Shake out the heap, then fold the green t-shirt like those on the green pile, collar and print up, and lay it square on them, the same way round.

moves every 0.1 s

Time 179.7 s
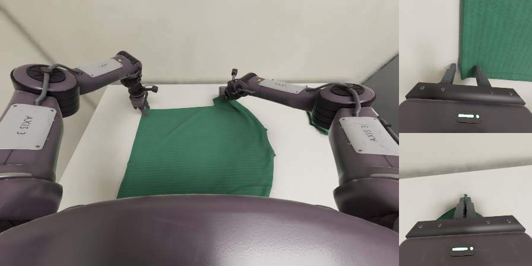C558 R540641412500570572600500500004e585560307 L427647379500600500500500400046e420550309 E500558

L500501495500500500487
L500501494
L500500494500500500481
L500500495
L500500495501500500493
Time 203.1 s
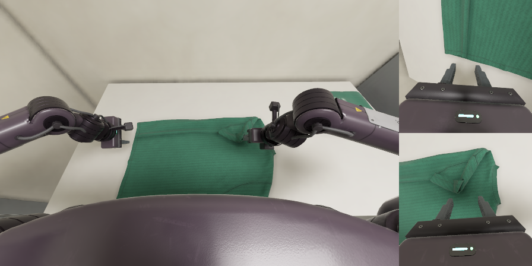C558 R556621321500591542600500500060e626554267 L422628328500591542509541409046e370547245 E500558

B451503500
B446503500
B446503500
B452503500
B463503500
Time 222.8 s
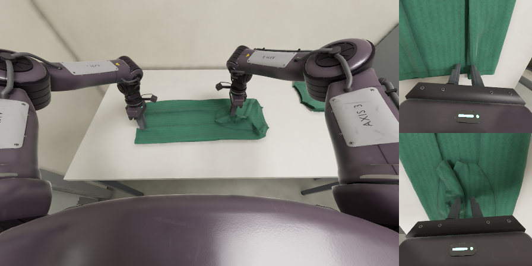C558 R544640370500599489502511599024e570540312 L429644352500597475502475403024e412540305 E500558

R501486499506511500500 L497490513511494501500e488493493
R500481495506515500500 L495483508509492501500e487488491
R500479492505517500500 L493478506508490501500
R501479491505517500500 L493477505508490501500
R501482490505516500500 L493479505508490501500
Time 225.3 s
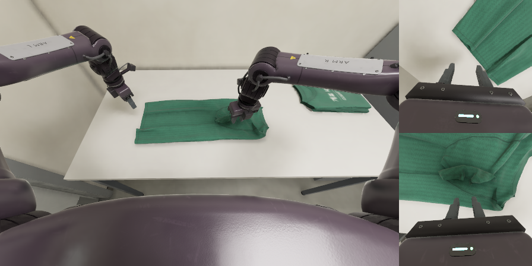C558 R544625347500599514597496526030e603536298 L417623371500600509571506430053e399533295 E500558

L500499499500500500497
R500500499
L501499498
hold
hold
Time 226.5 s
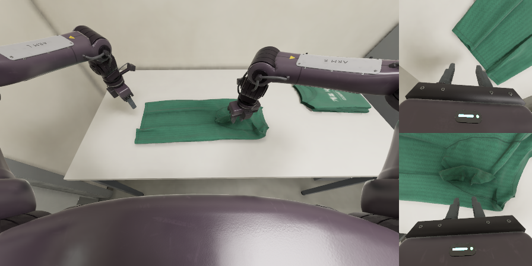C558 R544626348500599514597497525030e602536298 L417623371500600509571506430050e399533295 E500558

R500535500495515502540
R500541501494517502500
R499537502495515501540
R499522503498509501536
R500506506500503501522
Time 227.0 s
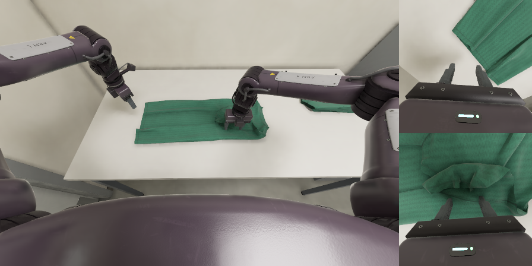C558 R544644349500600505600500500070e597546302 L417623371500600508571506430050e399533295 E500558

R501499510
R501499514500500500500
R500499516
R500499516
R500499515
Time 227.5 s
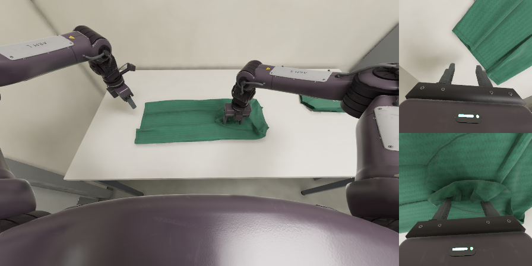C558 R544644358500600505600500500071e592546305 L417623371500600508571506430050e399533295 E500558

R501499515500500500503
R501500515
R500500515501500500504
R500499515
R501499515500500500505
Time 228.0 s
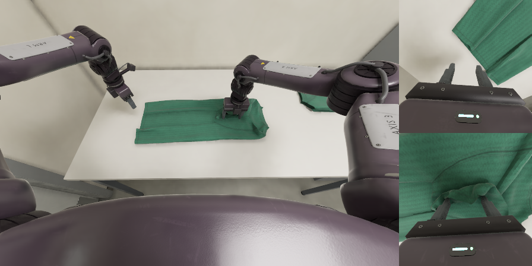C558 R544644367500600505600500500076e586547308 L417623371500600509571506430050e398533295 E500558

R501499515500500500500
R500499515
R500499515
R501499515
R501499515500500500505
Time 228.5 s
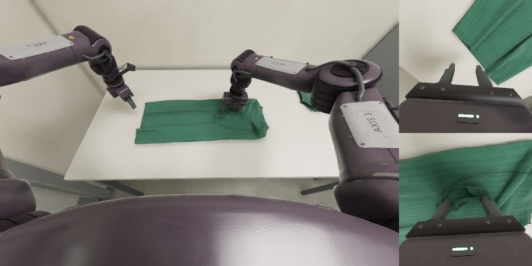C558 R544644376500600505600500500081e578548311 L417623371500600509571506430050e399533295 E500558

R501500515500500500503
R501500515
R501500514
R500499511
R500497507501500500500
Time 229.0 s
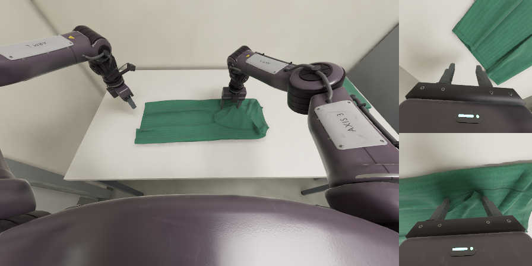C558 R543644385500600505600500500079e566551313 L417623371500600509571506430050e399533295 E500558

R500488505504500500500
R499478504507500500495
R493465502509500500500
R486458498510500500488
R479459490508500500500e514474495
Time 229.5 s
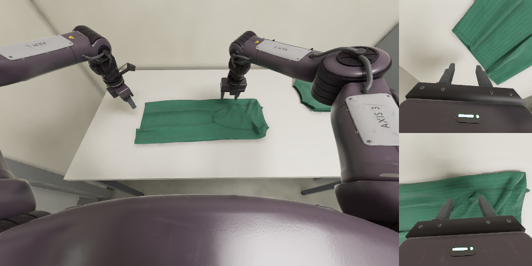C558 R538628386500598519600500500062e575542311 L417623371500600509571506430050e398533295 E500558

R473465480505500500492e507478496
R469473473504500500500
R470480470503500500496
R475486474502500501500
R483492480e496494500
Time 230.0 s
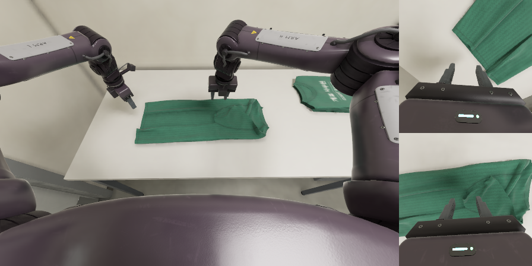C558 R523616373500597526600500500050e579534309 L417623371500600508571506430050e399533295 E500558

R492497489e496495500
R498499496500500500500
hold
hold
hold
B500505496
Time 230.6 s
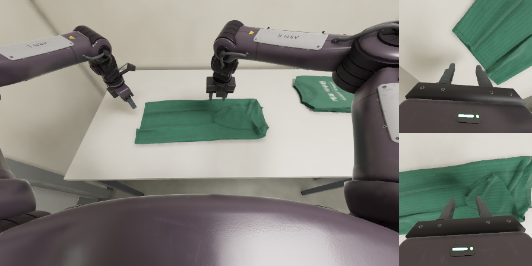C558 R522615371500597526600500500050e579532309 L417623371500600508571506430050e399533295 E500558

B501514490
B502524482
B502533476
B502541470
B503547465
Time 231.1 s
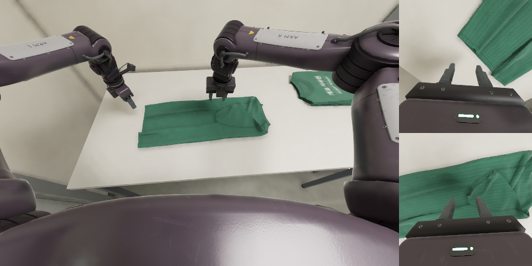C558 R521615372500597526600500500050e578532309 L417623371500600509571506430050e398533295 E500558

B504552461
B505555459
B505557458
B505557458
B504556458
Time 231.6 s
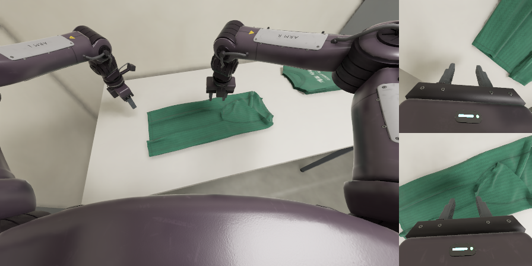C558 R522615372500597526600500500050e579532309 L417623371500600508571506430050e399533295 E500558

B504552461
B504547465
B503541469
B502533475
B501525481
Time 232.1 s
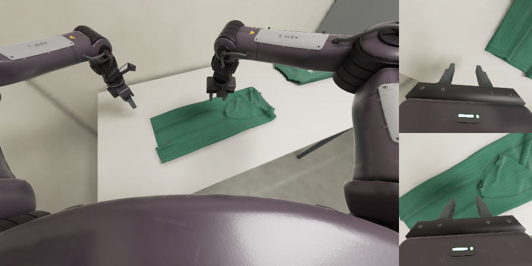C558 R522615371500597526600500500050e580532309 L417624371500600508571506430050e400533295 E500558

B501516488
hold
hold
hold
hold
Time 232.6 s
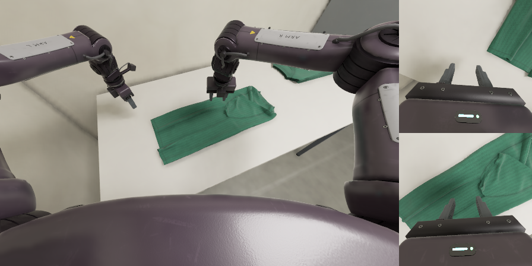C558 R522615371500597526600500500050e579532309 L417623371500600509571506430050e398533295 E500558

hold
hold
hold
hold
hold
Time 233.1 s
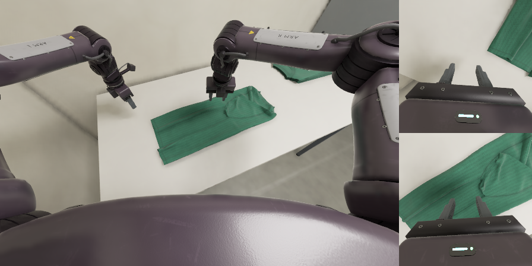C558 R522615371500597526600500500050e579532309 L417623371500600508571506430050e399533295 E500558

R494499491 L504499497500498500500
R485499483e493496501 L507499495501496500500
R476499475500499500500e487489501 L510499493501495499500
R471499468e484488501 L513498491502493499500
R469501465499499500500e482493502 L514499491502491499500
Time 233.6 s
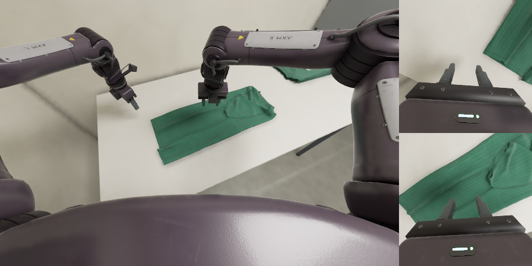C558 R512615361500597526600500501050e574528309 L421623369500599510577506436050e397534294 E500558

R469501466499498500505e480497503 L515499491501491499504
R469501466e476492502 L515500491501492499500
R469502466499499500500e474492501 L515500492502491499500
R468502465499498500500 L514501491502490499500
R468503465e472498501 L514501491502490498505
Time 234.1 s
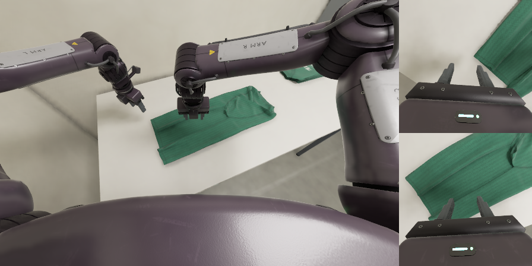C558 R494616343499597524600500504055e562524310 L429624364500599513587507451054e395535292 E500558

R468504466500498500500e470498500 L515501492502490498500
R469505467499498500500e469501499 L515502491502489499500
R469506466499498501500e467495495 L515502491502488499500
R469506467499498501500e465495493 L514502491502487498500
R471509467499498500500 L514503491502486498500
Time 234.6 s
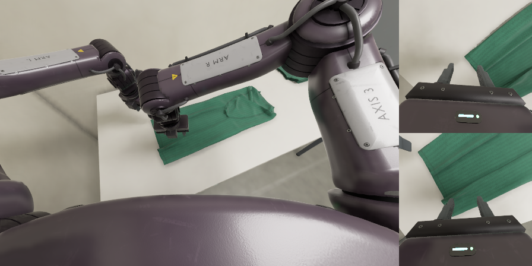C558 R476620324498597523600500508055e544522308 L436625360500598517596505472056e394536292 E500558

R471511469499497500500 L513505491503485498503
R476513474499497500500 L512506492503484498500
R481514478499498500500 L510507494503484498500
R486515484499498501500 L508508495503484498500
R491518488499497501500 L506511495503485498503
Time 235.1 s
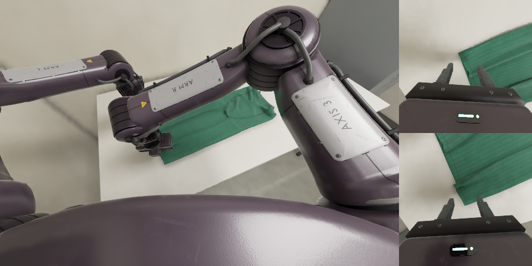C558 R463628311497598521599500512055e531528306 L442629357498597522600502503059e394540292 E500558

R496526494 L504520495502489499497
R499533497500499500500e495531504 L503529496501494499500
R500530499e498536505 L501529498500497500500
R501523499e502529504 L501523499
R502512499e502515502 L501512499
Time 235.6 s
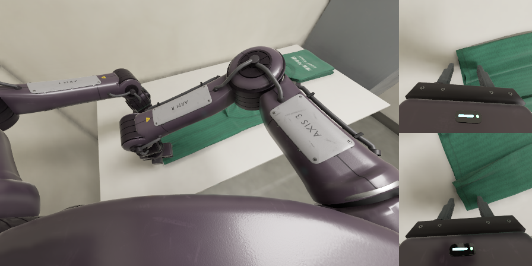C558 R461643310497598520599500514055e528542307 L443643356496597523599500515056e396546294 E500558

hold
hold
L501499498
hold
hold
hold
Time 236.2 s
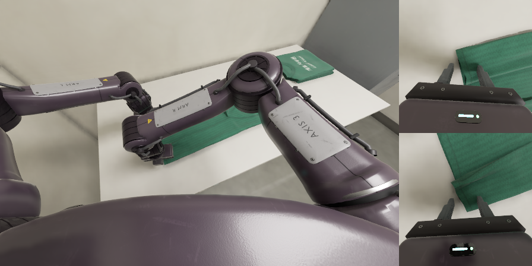C558 R461644310497598520599500514055e528543307 L443644356496597524599500515056e395547294 E500558

hold
Re501508501
Re505515503
R501500499e505517502
R502502501501500499500e501513500 L502501499501500499500
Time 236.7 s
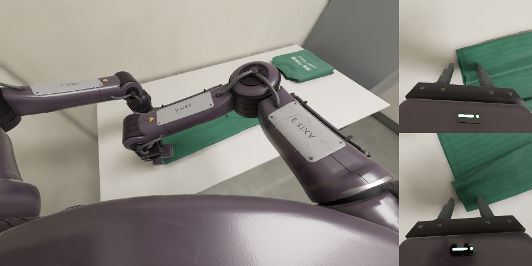C558 R461644310497598520599500514055e530548308 L443644356496597524599500515056e395547294 E500558

R503504502501500498500 L502504499501500497500
R504505501501500497500 L502505498501500497500
R504505501502500497500 L502505498502500497500
R502503501
hold
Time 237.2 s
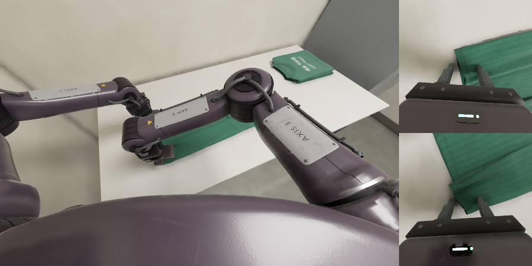C558 R463647311501597523599495514055e528551307 L444647356501597526599495514056e394549292 E500558

R502500499500500500500
hold
hold
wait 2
R502500500500500500493 L503500499500500500492
R504500500500500500485 L504500500500500500484
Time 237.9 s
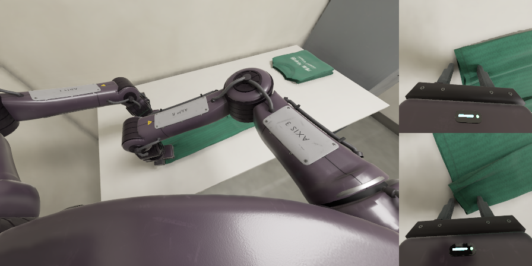C558 R463647311502597522599495514055e528551307 L444647356501597526599495514056e394549292 E500558

R505500500 L505500500
R505500500500500500477 L505500500500500500476
R505500500 L504500500
R504500500500500500492 L504500499500500501490
R504500500 L504500499
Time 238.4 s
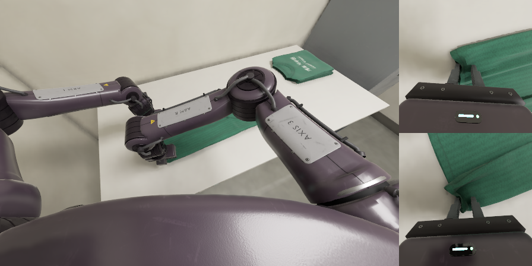C558 R465647312502597522599495515024e530551308 L447647356501597526599495514025e395549294 E500558

R505500500500500501491 L504500500500500500490
R505500500 L504500500
R505500499500500500493 L504500499500500500493
R505500500 L504500499
R504500500500500500495 L504500500500500501495
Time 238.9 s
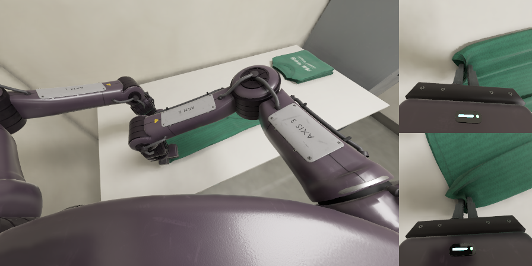C558 R467647312502597523599495514008e532550309 L448647356502597526599494514009e396549295 E500558

R505500500 L505500500500500501495
R505500499 L505500500
hold
R502500499
hold
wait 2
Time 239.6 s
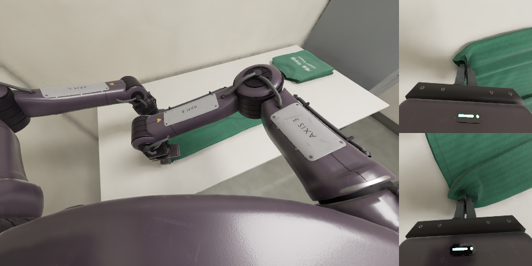C558 R469647312502597523599495515004e533550310 L450647357501597526599495514005e397549296 E500558

R503496500500500501500 L503496500
R505491501499500502500 L505491501499500501500
R508485502499500502500 L509484502499500503490
R511480503499500503500 L511480503499500503500
R513480503e517483504 L512479504499500503500
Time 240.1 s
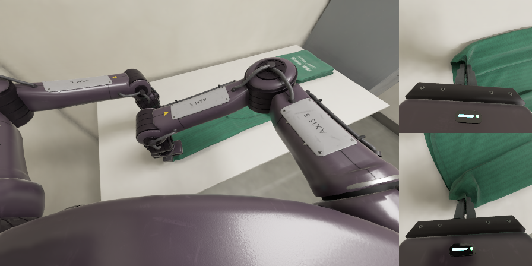C558 R472641313498598521599499515004e540547311 L453641358498597525599498514005e400547298 E500558

R513480504499500502500e515476502 L513480504
R513481504e515479501 L514481505e515490510
R515482505e515479500 L514482505
R516483506e514478499 L516482506
R516484506e515483499 L517484505
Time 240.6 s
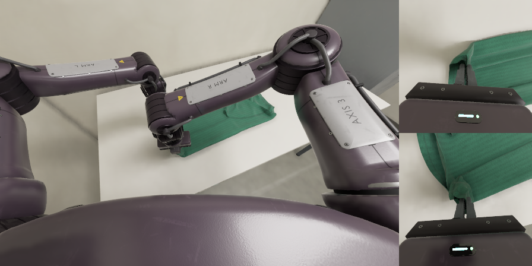C558 R479630316497598520599500515004e548533312 L461631361497597524599500514004e407541302 E500558

R514488505 L513487505
R510492503 L510492503
R505495501 L506495501
hold
L500499499
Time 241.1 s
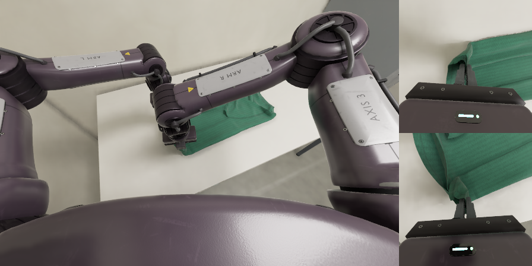C558 R483627318497598520599500515004e553530312 L465627363497597524599500514004e410539304 E500558

hold
hold
hold
R497503497 L497503497
R492508495 L492508495
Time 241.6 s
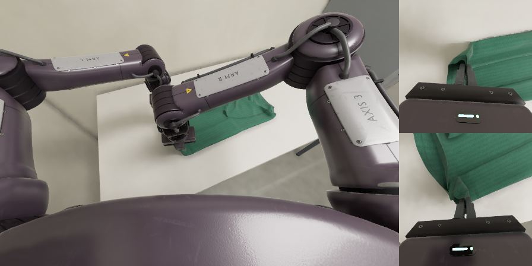C558 R482628317497598520599500515004e551531312 L463628362497597524599500514004e409539304 E500558

R487513493 L486513493
R484517492 L484516491
R483519491 L483518491
R484519491 L484519491
R485520492 L486520492
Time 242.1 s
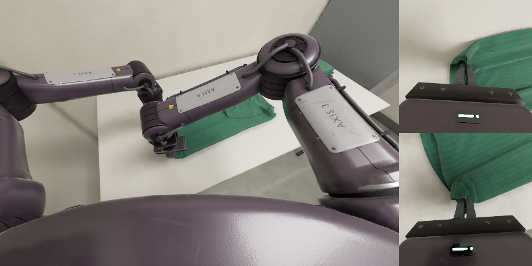C558 R473638313497598520599500515004e541537311 L455638358497597524599500514004e403544300 E500558

R487520493 L486520493
R490516494 L489517494
R493511496 L493511495
R497506497 L497505496
hold
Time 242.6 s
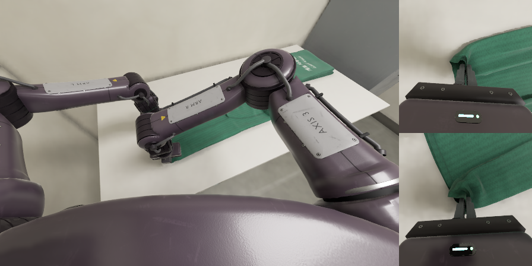C558 R469645312497598520599500515004e535543310 L450645356497597524599500514004e399547297 E500558

hold
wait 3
L501499500
hold
hold
hold
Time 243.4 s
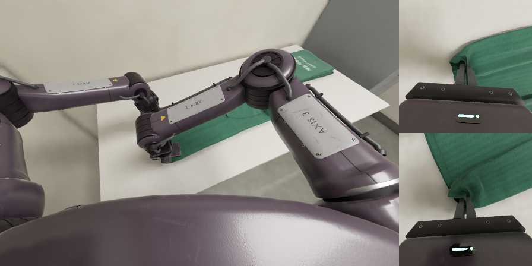C558 R469645312497598520599500515004e535543310 L450645356497597524599500514004e399547297 E500558

L501499499500500500540
L501499499500500500540
L501499499500500501540
L500499499500500501540
L500499499500500500540
L500499499500500500540
L501499499500500500529
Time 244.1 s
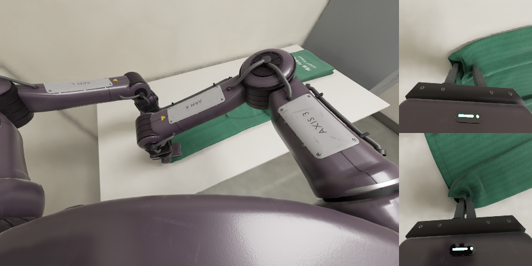C558 R469645312497598520599500515004e535543310 L450645356496597524599500514042e399547298 E500558

hold
hold
hold
hold
hold
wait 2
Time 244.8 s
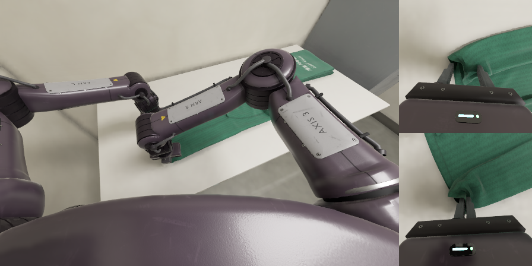C558 R469645312497598520599500515004e535543310 L450645356497597524599500514056e400547298 E500558

L499494499
L497488499
L494482499
L491480500500501500500
L490484502500505500500
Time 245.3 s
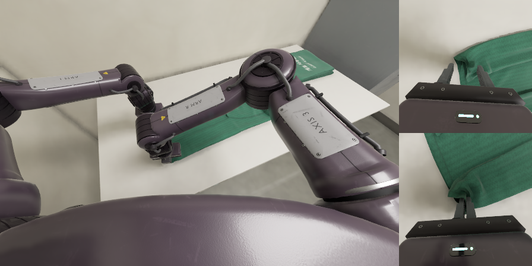C558 R469645312497598520599500515004e535543310 L446637357497597524599500512056e397544295 E500558

L491491502499511500500
L492495503499515500500
L493497504499516501500
L494498504499516501500
L495498505498515500500
